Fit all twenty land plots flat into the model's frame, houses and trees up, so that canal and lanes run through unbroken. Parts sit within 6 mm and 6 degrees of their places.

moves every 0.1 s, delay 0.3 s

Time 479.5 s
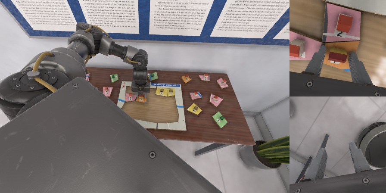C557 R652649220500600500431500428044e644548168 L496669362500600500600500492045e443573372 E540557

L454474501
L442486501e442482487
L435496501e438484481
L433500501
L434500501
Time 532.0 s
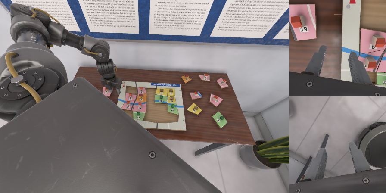C557 R652649220500600500431500428044e644548168 L447658369501600500598499482045e400553358 E540557

L480500517501491500500
L489500509501495500500
L496500504
hold
hold
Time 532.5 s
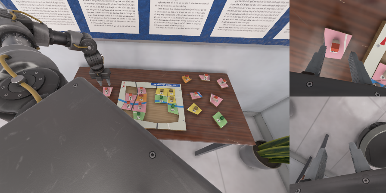C557 R652649220500600500431500428044e644548168 L435658379501600500600499501045e393553353 E540557

hold
L500509496500500501500
L500519493
L500527493
L500529494
L500524497
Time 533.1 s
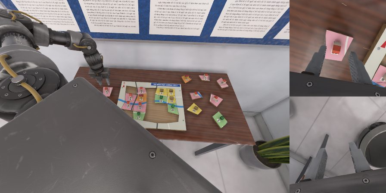C557 R652649220500600500431500428044e644548168 L435662378500600500600500501045e394554354 E540557

L500515499
L500507500
hold
hold
L500499500500500500468
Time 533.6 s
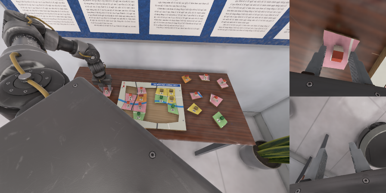C557 R652649220500600500431500428044e644548168 L435672377500600500600500501045e398557357 E540557

L500500500
hold
hold
hold
hold
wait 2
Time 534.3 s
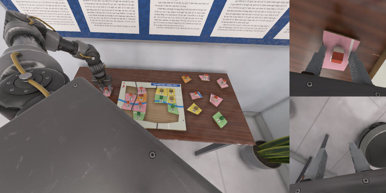C557 R652649220500600500431500428044e644548168 L435672377500600500600500501026e398557357 E540557

hold
hold
L500489500
L501476499
L508462495
L519457490
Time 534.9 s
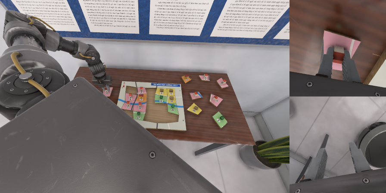C557 R652649220500600500431500428044e644548168 L435671377500600500600500501018e397557356 E540557

L536466481499501500500
L551481474
L559494470499502501500e541502530
L561499469e552504533
L560500468500502500500e558503532
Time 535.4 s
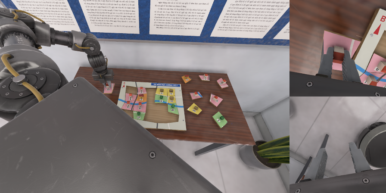C557 R652649220500600500431501428044e644548168 L448655370500600500600500500018e398553357 E540557

L561500467500502499500
L560500468
L561500468499501500500
L561500468499502500500
L560500468e578506508
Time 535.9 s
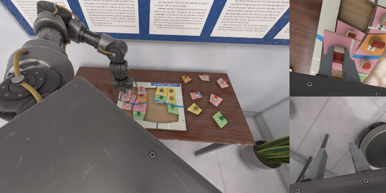C557 R652649220500600500431501428044e644548168 L480655353500600501600500497018e427556371 E540557

L559500468500502500500e578504502
L559500469e577505495
L559502469500501500500e574506489
L558505470500501499500e569509483
L547514475500502499500e553513483
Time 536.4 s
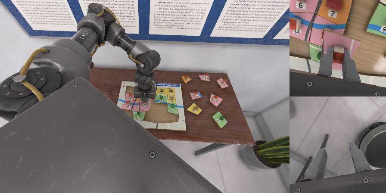C557 R652649220500600500431500428044e644548168 L510655337499600500600501494018e467560374 E540557

L532524482
L515525491
L504518498
L500509501
hold
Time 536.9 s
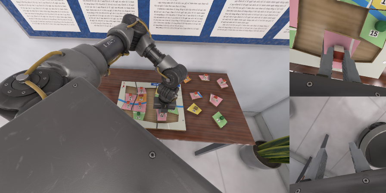C557 R651649220500600500431500428044e643548168 L527664327500600500600500493018e490567367 E540557

hold
hold
L499502501
L499505502
L499508502
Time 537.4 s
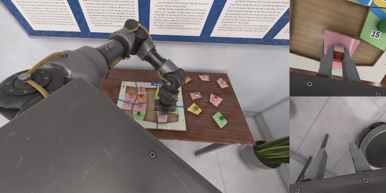C557 R652649220500600500431500428044e643548168 L527665327500600500600500493018e490569366 E540557

L500509501
L500508500
L500506499
hold
L500501499
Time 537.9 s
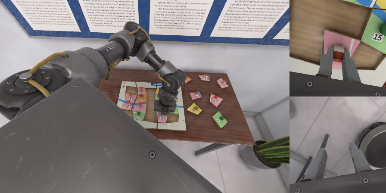C557 R652649220500600500431500428044e643548168 L527669328500600500600500493018e489571366 E540557

hold
hold
L500501500500500500526
hold
hold
hold
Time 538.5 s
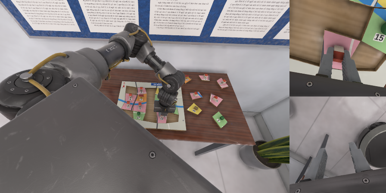C557 R652649220500600500431500428044e644548168 L527669328500600500600500492018e489572366 E540557

hold
hold
L501494500
L503484501500501500500
L513476503500505500500
L527473507500511500500
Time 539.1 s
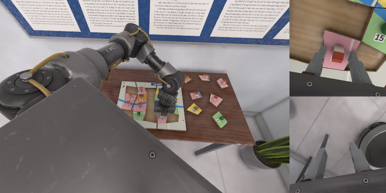C557 R652649220500600500431500428044e644548168 L527669328500600500600500493044e489571366 E540557

L544478512500515500500
L554488515500517501500
L560497516500518501500e541489479
L562499516500518500500e543490475
L561500516500518499500
